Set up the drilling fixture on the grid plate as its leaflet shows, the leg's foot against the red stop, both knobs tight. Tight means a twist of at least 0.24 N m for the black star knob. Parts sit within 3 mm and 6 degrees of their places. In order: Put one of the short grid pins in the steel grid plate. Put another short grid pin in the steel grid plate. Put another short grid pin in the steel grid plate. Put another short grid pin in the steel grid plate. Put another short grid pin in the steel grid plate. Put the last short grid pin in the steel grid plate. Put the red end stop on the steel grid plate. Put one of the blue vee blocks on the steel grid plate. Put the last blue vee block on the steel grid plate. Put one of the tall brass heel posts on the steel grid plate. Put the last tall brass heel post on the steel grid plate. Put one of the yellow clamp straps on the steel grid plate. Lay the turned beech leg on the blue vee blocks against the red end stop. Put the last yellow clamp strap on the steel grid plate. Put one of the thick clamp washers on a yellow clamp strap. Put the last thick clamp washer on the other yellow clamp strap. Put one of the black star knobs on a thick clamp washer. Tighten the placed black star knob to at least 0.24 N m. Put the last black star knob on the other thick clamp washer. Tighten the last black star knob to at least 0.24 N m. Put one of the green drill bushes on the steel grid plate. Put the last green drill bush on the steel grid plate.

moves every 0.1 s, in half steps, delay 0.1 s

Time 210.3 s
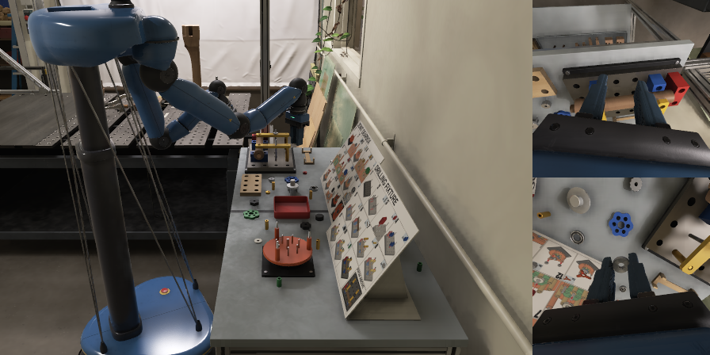C526 R524662687500600499445501584022e467625637 L455670725528595514520480596040e376661688

R444502596500554500500 L427514412494502501500
R447506595500554498500 L440510428492502500500
R450510587502550498500 L458506450491500502500
R460506569502540500500 L477508473
R473502547502528500500 L494510490497500503500
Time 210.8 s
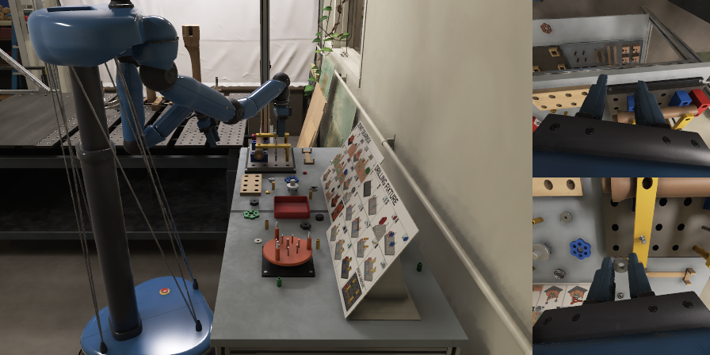C526 R509664713500600499492501600022e461615651 L439672706528595509520485597040e359661682

R489504524502514500500 L500506498
R499508506
R502506498 L500500500
L500500500
hold
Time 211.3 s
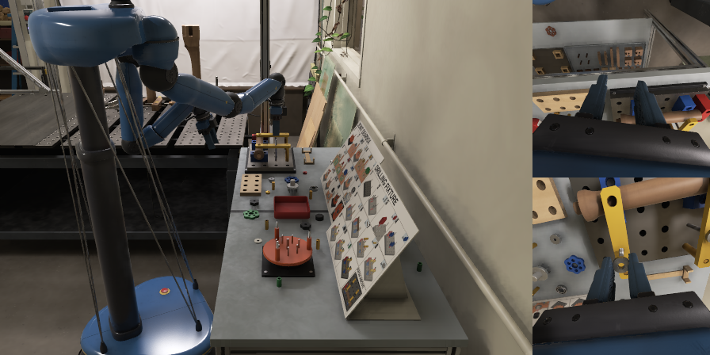C526 R507665717500600500501500600022e461613652 L439673706527596508520486597040e359661682

hold
hold
hold
L502500500
hold
hold
